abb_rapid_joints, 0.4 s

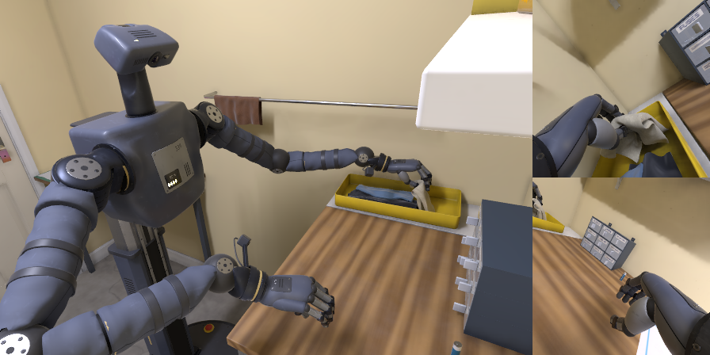R joints 56 57 -81 123 7 -47 80, 536 -133 218, 37 25 -90, 88 22 42, 32, tips 15 24 124, 21 70 125, 4 70 126, -13 70 122, -28 72 109. L joints 34 39 -11 64 54 -24 -16, 738 473 223, 61 2 -79, -79 -2 -61, 0, tips 16 -44 122, 22 -57 126, 4 -55 125, -12 -50 122, -27 -52 109. Torso joints 756. Base. Camera 676 -590 768, -40 81 -44, 91 41 -8
T_ROB_R: MoveAbsJ [56.1,57.0,-80.7,123.0,6.5,-46.7,80.3], vmax, fine, tool0;
T_ROB_R: g_MoveTo 31.8;
T_ROB_R: Set_thumb [14.7,23.5,124.4];
T_ROB_R: Set_index [21.4,70.4,125.3];
T_ROB_R: Set_middle [4.2,70.1,125.6];
T_ROB_R: Set_ring [-12.7,70.3,121.7];
T_ROB_R: Set_little [-27.8,72.4,109.1];
T_ROB_L: MoveAbsJ [33.8,38.5,-10.6,64.5,53.9,-23.7,-16.5], vmax, fine, tool0;
T_ROB_L: g_MoveTo 0.0;
T_ROB_L: Set_thumb [16.5,-44.4,122.2];
T_ROB_L: Set_index [22.4,-57.4,125.9];
T_ROB_L: Set_middle [4.1,-55.0,124.6];
T_ROB_L: Set_ring [-12.4,-50.4,121.8];
T_ROB_L: Set_little [-27.2,-52.2,109.1];
Set_torso [756.3];
Set_base [0.0,0.0,0.0];

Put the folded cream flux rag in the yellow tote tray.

T_ROB_R: Set_thumb [14.9,23.8,124.4];
T_ROB_R: Set_index [21.3,69.6,125.3];
T_ROB_R: Set_middle [4.2,70.2,125.5];
T_ROB_R: Set_ring [-12.6,69.4,121.6];
T_ROB_R: Set_little [-28.0,72.5,109.1];
T_ROB_L: MoveAbsJ [32.1,39.4,-10.1,66.1,52.3,-26.4,-14.2], vmax, fine, tool0;
T_ROB_L: Set_thumb [18.6,-65.2,112.1];
T_ROB_L: Set_index [20.1,-39.9,118.7];
T_ROB_L: Set_middle [4.9,-49.1,121.7];
T_ROB_L: Set_ring [-12.4,-50.8,121.8];
T_ROB_L: Set_little [-27.3,-52.2,109.1];
